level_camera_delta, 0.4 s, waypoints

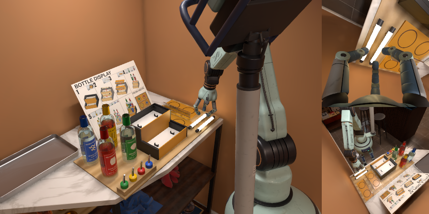R 212 710 1149, -10 99 9, -73 -13 67, 36, tips 0 -26 146, 22 13 147, -23 13 147. Base. Camera 806, 0 51 86, 100 1 0

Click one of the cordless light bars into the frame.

R501530510495495493499t500500500i500501500m500499500 B500500500
